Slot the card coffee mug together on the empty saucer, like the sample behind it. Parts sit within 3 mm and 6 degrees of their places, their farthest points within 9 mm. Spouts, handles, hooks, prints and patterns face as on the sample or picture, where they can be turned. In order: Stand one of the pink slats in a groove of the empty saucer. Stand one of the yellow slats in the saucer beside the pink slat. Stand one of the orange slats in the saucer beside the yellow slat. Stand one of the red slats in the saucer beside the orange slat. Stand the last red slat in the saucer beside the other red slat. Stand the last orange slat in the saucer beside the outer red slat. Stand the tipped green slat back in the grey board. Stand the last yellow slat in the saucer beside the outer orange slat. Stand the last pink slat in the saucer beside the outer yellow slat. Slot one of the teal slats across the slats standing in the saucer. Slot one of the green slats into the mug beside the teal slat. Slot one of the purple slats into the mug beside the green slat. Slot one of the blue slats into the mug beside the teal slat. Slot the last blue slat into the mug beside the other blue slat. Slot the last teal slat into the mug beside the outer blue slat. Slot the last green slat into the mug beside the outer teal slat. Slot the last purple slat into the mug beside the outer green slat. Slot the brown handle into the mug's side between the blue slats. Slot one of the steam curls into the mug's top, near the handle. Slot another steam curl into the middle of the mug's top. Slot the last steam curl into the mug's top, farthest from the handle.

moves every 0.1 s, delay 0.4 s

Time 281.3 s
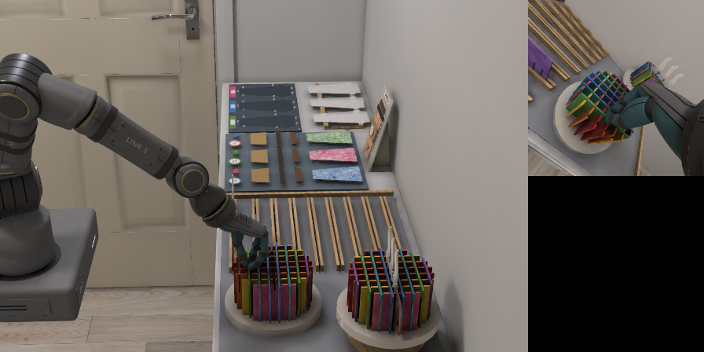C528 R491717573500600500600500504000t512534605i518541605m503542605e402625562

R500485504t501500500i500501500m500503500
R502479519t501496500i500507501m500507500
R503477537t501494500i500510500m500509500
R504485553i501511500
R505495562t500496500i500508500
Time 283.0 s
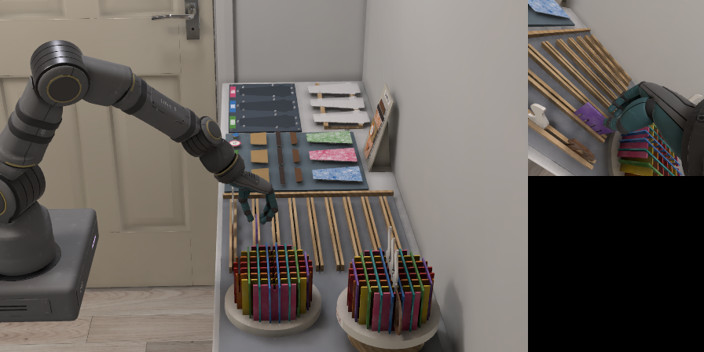C528 R494719617500600500600500503012t513527605i518551606m503552605e414626580

R501508499
R501516499
R501522499
R500522500
R500516499
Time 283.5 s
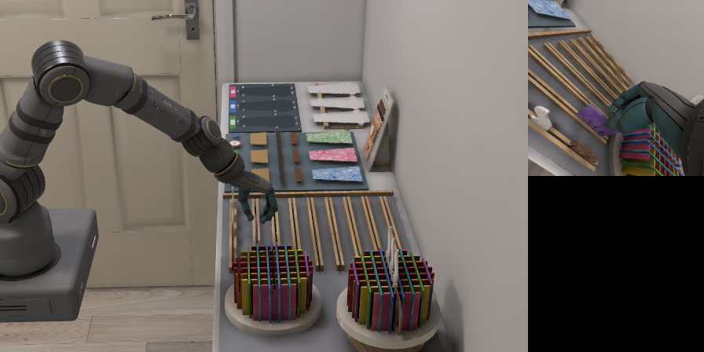C528 R494720617500600500600500503012t513527605i518551606m503552605e414626580

hold
hold
R500501500
hold
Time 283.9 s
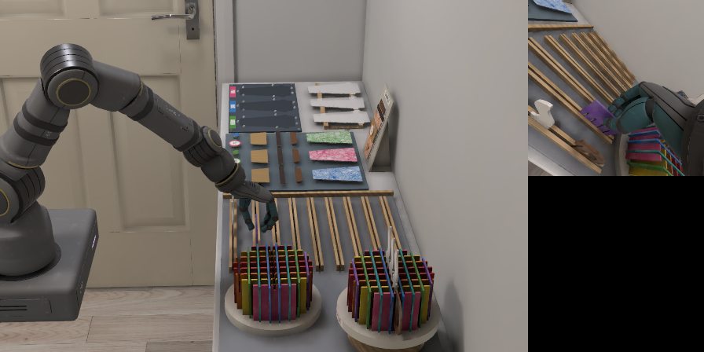C528 R494726617500600500600500503012t513527605i518551606m503552605e417628581

hold
Rt500506500i500494500m500494500
Ri500492499m500492499
hold
hold
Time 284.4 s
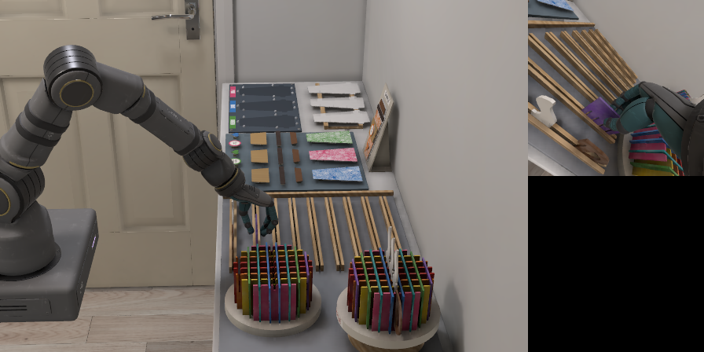C528 R494727617500600500600500503012t513527605i518551606m503552605e418629581

Rt500503500i499497499
Rt500504499i499497498m501497498
Rt500506498i499496498
Rt500507497i499497498m501496497
